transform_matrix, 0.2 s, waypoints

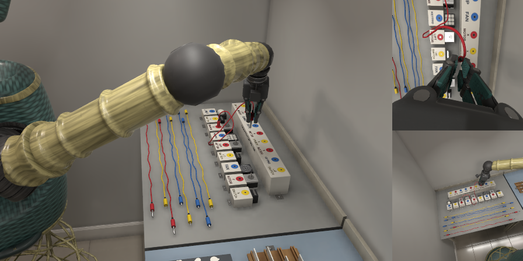R 820 -118 216, 11 18 -98, 84 -54 -1, 12. Base. Camera 175 -1055 810, 36 78 -51, 91 -41 1
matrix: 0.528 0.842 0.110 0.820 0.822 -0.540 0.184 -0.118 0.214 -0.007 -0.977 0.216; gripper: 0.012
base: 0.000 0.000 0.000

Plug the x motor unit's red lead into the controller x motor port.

matrix: 0.572 0.786 0.234 0.861 0.725 -0.618 0.304 -0.087 0.384 -0.004 -0.923 0.199; gripper: 0.000
